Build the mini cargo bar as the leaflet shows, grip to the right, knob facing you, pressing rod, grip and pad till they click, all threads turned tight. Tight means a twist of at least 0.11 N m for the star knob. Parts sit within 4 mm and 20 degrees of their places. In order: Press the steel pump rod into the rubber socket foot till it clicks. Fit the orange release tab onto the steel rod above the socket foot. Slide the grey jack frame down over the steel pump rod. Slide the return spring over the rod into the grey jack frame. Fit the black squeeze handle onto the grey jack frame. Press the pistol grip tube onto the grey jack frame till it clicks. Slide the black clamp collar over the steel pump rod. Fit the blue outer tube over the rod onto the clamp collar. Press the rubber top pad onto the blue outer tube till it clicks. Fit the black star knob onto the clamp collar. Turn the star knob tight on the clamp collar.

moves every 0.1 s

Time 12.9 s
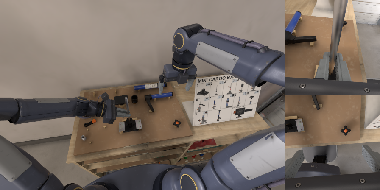C550 R535603343500600500599500516110e573536274 L484641338585550515518500402011e400557283

L500504499
L500501499500500500500
hold
hold
L500503499
L500507499
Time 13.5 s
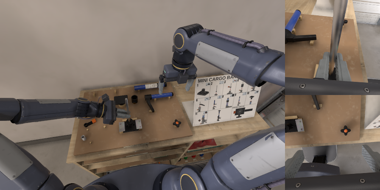C550 R535603343500600500599500517110e573536274 L484643338585550515518500402011e400558285

L500509499
L500509499
L500509499
L500510499
L500511499
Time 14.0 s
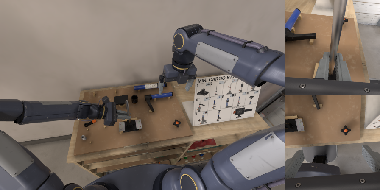C550 R535603343500600500599500517110e573536275 L484646338586549515517500402011e398561287

L500509499
L500505499
L500501499
L500499499
L500497499500500502500
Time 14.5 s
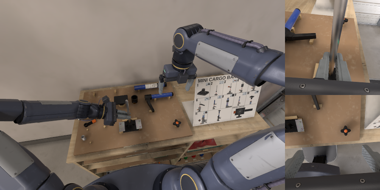C550 R535603343500600500599500516110e573536274 L484645338586550515517500402011e398561287

hold
hold
L500499499500500500500
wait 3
L500499499500500500514
hold
hold
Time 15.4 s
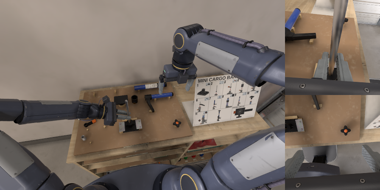C550 R535603342500600500599500517110e573536274 L485645338585550515518500402022e399561287

hold
R499500498500500500460
R487504493502500500460
R471510485505501501460
R458514479507501501500
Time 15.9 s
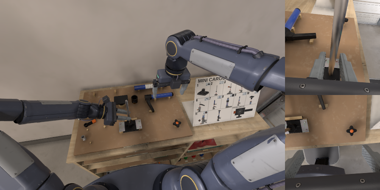C550 R527606338500600505599499515103e573535273 L484645338585550515518500402025e399561287

R452516476508501501500 L499499498
R448518476509501502460 L488493497
R448519478509501502460 L474484496500500501522
R446521481509501502470 L462480500500498501500
R447522487509501502500 L456481506500496501500
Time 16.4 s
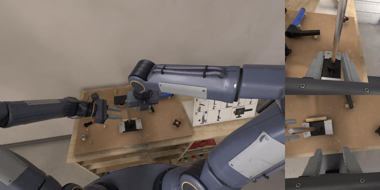C550 R498617328498598522599499513037e567535280 L472639338584551517520500402040e399555279

R447524493509501502500 L452485514500494501500
R447525497509501502500 L451488520500492501500
R447526502510502502500 L451489523499491501500
R447527506510502501500 L451489522499491501500
R447527508510501501500 L451488522500491502500
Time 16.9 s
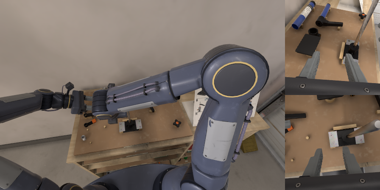C550 R468632328497592538599499510038e541538295 L444632349580553530535499406047e398552271

R448527508510501502500 L452488523500492502500
R448527509510501502500 L453489522500492501500
R448527509510501501500e441526505 L457490520500492501500
R448527509510501501500 L465492516499493501500
R450526509510501502500 L474494512499495501500
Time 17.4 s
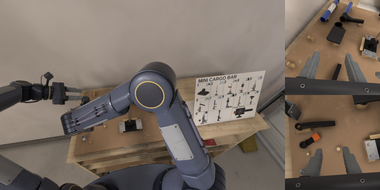C550 R439647332497584554600499508038e508550299 L421627360574555539548499412047e396554272

R451525509509501502500 L485495507500497501500
R454523509509501501500
R461520508508501501500
R471514506506501501500
R483508504504500501500
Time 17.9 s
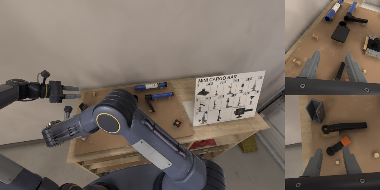C550 R418658336497576565600499506038e485568294 L418626362573555541549500413047e396555272

hold
hold
hold
hold
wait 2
R502498500 L502499499
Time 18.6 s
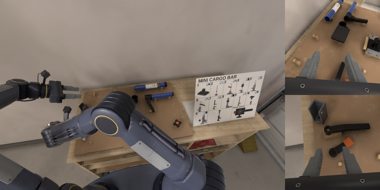C550 R417658336496576565600500506038e484569293 L418626362573555541549500413047e396555272

hold
L502499499
hold
hold
R500510503
R500520507
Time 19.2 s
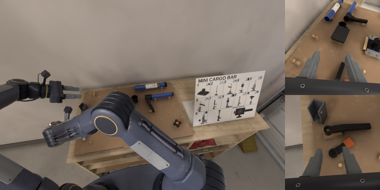C550 R417661338496576565600500506038e483570294 L418626362573555541549500413047e396555273

R500523509
R500520508e494516507
R501518506e495515507
R501516505
R501508503
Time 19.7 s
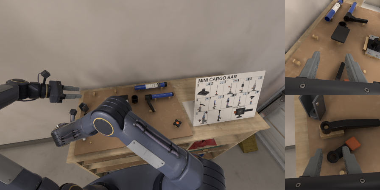C550 R417671341496576565600500506038e480578297 L418626362573555541549500413047e396555272

R501502500
hold
R501499499500500500463
hold
hold
hold
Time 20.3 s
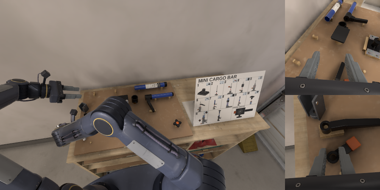C550 R417672342496576565600500506023e480579297 L418626362573555541549500413047e396555272

hold
hold
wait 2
R509484498500498501500
R517468497500493501500
R522462498500484500500
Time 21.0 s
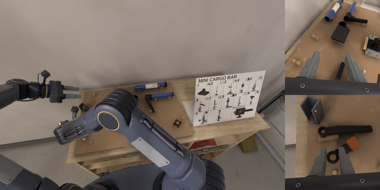C550 R421663341490575565599501515022e485571297 L419626362573555541549500413047e396555272

R525463498500475499500
R526465497500471500500
R526465496500470500500e557463511
R527464496500470500500
R527465495500470500500
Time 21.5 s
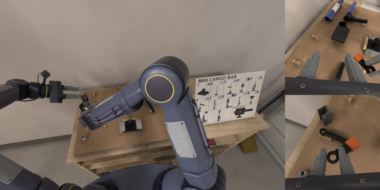C550 R435644339457575550576500565022e514548301 L418626362573555541549500413047e396555272

R525468495499472500500
R523470496499474500500e562495519
R522470496500475500500e564506526
R522472496500477500500e562513526
R521473496500477500500
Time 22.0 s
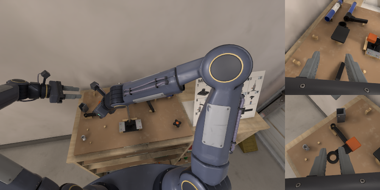C550 R446629337441576528542499591022e548546309 L418626362573555541549500413047e395555272

R522471495499475500500
R524469495499473500500
R526468495499472500500
R528467494499470501500
R527470495499469501500
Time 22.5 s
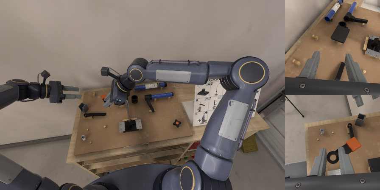C550 R461612334435576492486498599022e574562320 L418626361573555541549500413047e395555272

R527474496499468500500
R525481496498469500500
R524485497498468500500
R522491499499469500500
R520496500499469500500
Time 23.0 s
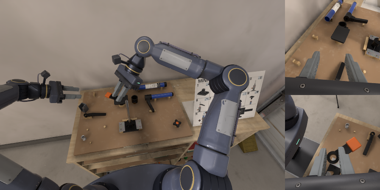C550 R474604334450576458434499575022e575576329 L418626361573555541549500413047e395555272

R519501501499470500500
R518503502499470500500
R516503502499473499500
R513503501499479499500
R509502501499486500500 L501499499
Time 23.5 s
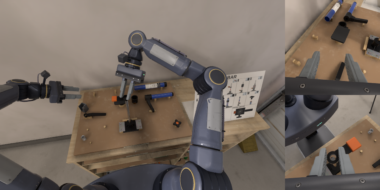C550 R482605335476576439407500537022e565583336 L418626361573555541549500413047e395555272

hold
R501500499
hold
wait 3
R501499498
Re498504502
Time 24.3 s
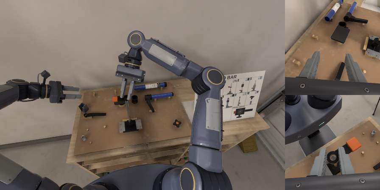C550 R483605335477575439406500535022e563584337 L418626361573555541549500413047e395555272

hold
hold
hold
R500502498501498500500
R500505498501497500500
R500506499500498500500
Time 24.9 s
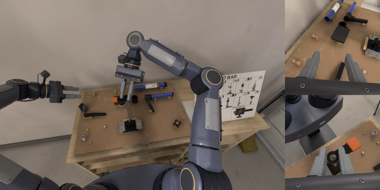C550 R482606335479576439405500532022e562585338 L418626361573555541549500413047e395555272

R501506499
R501507499
R501506499
R501503500
R501501499
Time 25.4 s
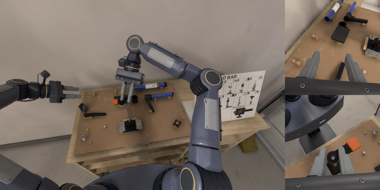C550 R482610335479576438405500532022e563587338 L418626361573555541549500413047e395555272

R501500499
hold
R501502499 L500502499500498500500
R501515499 L495513500499491501500
R501529499 L489526501498483503500
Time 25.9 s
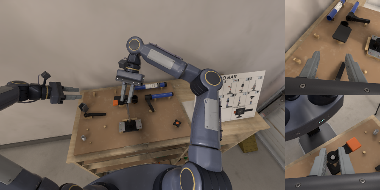C550 R482613335479576438405500532022e563588338 L417629362570556545554499416047e395554271

R501539500 L485535501497478503500
R501543500e505525506 L484538502497476503500
R501544499500500500500 L483538501497476503500
R501544499 L484535500498477503500e488510497
R501543500 L487529499498481503500e487512497
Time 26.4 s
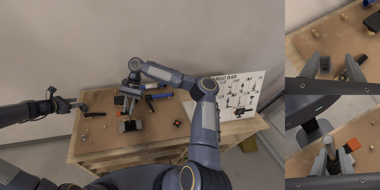C550 R482634335479575438405500532022e566600341 L409648363545561565582499443047e392557269

R501543500 L490523499498485502500
R501537500 L495512499499492502500
R501530500 L499503499499497501500
R501524499
R501518500501500500515
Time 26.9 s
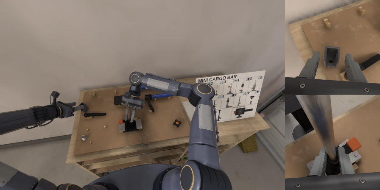C550 R482656335479576438405500532022e567609342 L405656363531564570592500460047e389560269

R501510500
R501502500500500500500
hold
hold
hold
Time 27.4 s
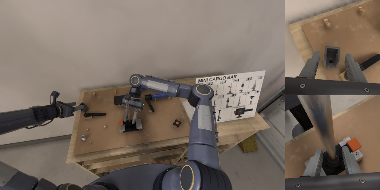C550 R483658335480576438405500531037e567611342 L405656363531564570591500460047e389560269

hold
hold
R504485510 L502509503
R510471521501499500506e497487500 L504519506
R522466523504492498500e497481499 L504521508
R534470515507484497500e500469496 L504518507
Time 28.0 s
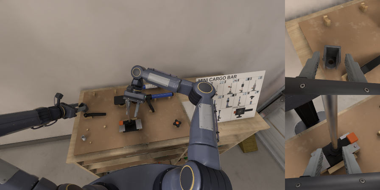C550 R488648342484578439404501527037e567605341 L406662365531564570591500459047e385566272

R541477501511477498500e508456490 L504516506
R547484487513473499500e519450482 L504514505500500500460
R549491476514472500500e530459477 L502508502500500500460
R549493471514473502500e538471474 L501502500501500500460
R548494467514473504500e543477470
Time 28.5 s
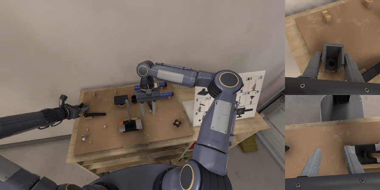C550 R512640335509590458402500479043e580583331 L407668368531564570591500459034e381573274

R547495466514472505500e544480465 L501499499500500500466
R545496466514473505500e544483460
R546496465514473504500e546487453
R544496466514473504500e547494448
R542495468513474505500e548508445
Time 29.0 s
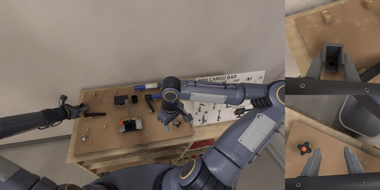C550 R537638317514599492425505434043e605575307 L407669368531564570591500459033e381573275

R540495469512475505500e549527445
R537496470512477504500e546545449
R533496473511480503500e538553455
R526497480508485502500e525549466
R515498488505491501500e513532480
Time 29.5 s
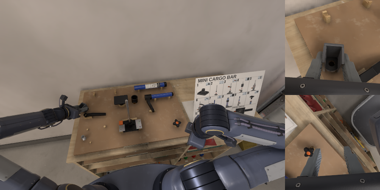C550 R555636303506598518457518412043e626597281 L407668368531564570591500459033e381573275

R505499495
hold
hold
hold
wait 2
L499499499
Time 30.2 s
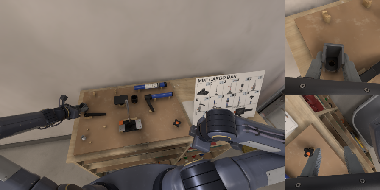C550 R556636302505598519459520411043e628600279 L407668368531564570591500459033e381573275

hold
hold
hold
R498505513497509501500 L504484500500498500500
R497511526495518500500 L507470500500495500500
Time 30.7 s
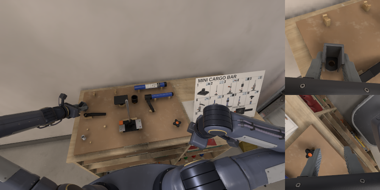C550 R556637304505598517454517413043e627599280 L408666368531564571592500460033e382570275

R499510524496517500500 L509474501500493501500
R499506515498511500500 L512487500500493500500
R498504511499509500500 L513492499500492500500
R498504511499508500500 L510490499500492500500e468542478
R498504511499508500500 L507486500501492500500e480530486
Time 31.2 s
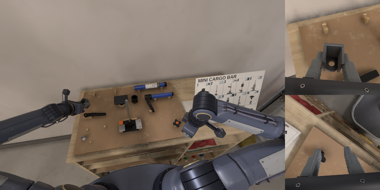C550 R555641315509599509434513426043e624593286 L414656369519565574597500475033e374578265

R500505511499509500500 L510486501501492500500e491518497
R499505513498510500500 L513487501500490500500e496511504
R496507521497516502500 L523479501500483500500e502508517
R493509530496524504500 L533470501500475500500
R492510534496528505500 L538465501501472500500
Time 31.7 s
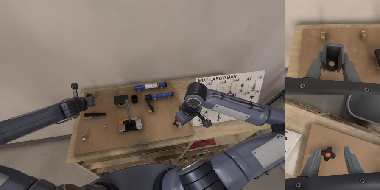C550 R553646327507600500413506451043e621591293 L426645369494565576600500508033e374583271

R491509534497529505500 L538465500501471500500
R490508532497529506500 L538466497500471500500
R489507531497528507500 L539467494500471501500
R488507532497529508500e494511516 L541467492500470501500e559488554
R488506532498529508500e494513515 L541468491499471500500e566485544
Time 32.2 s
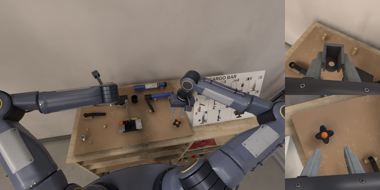C550 R547651345492599493400492504043e616593303 L447627367455564562581499559033e399575300

R488506531498528507500e494511513 L541470489499471500500e572474529
R488505530498528507500e494510513 L542469487500471500500e577470518
R488505531498528507500e494510512 L543469486500472500500e575475509
R488505532498528507500e494510512 L543470485500472500500e574481503
R489505530498526507500 L538474486500475501500e568484495
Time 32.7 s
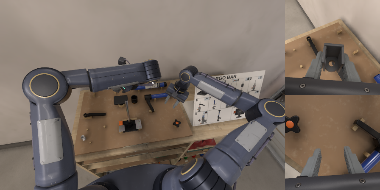C550 R541654363475597497418481555043e612599310 L470611360429564529538500592033e438562309

R489504528499525507500 L534476487500478501500e568482485
R489504528499525507500 L529480489500481500500e565483477
R489504531498527507500 L525482490501484499500e561489475
R489505533498528507500 L517487494501490499500e544495481
R489505532498527507500 L506494497501496500500e520500492
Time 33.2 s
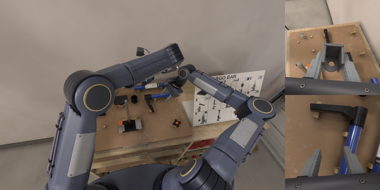C550 R535657380464593508458476588043e608603316 L483602356424564508511500599033e470555298

R489504529498525506500 L499498498e505501499
R492503524499520505500 Le501501501
R495501515500513503500 L499499499
R498500505500506501500
hold
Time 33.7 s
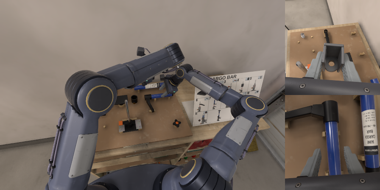C550 R532658389461591516485476596043e605605319 L483602356423564508510500599033e471555297

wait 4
R498499498 L498500498
hold
R499499499
hold
hold
